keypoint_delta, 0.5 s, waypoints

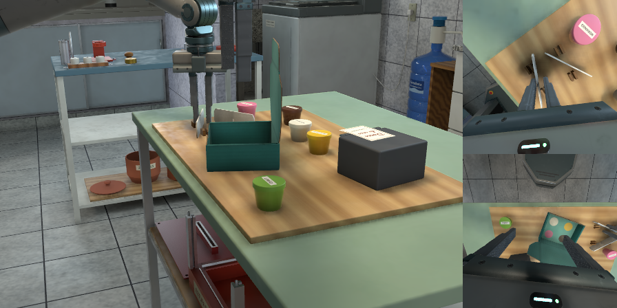R 4 156 949, 0 100 0, -20 0 98, 128. L -79 332 1271, 0 100 0, 100 0 -6, 20. Base. Camera 377, -1 32 95, 100 2 0

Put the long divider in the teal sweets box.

R500500500499500500499499500 L500500500479500501519500499 B500500500
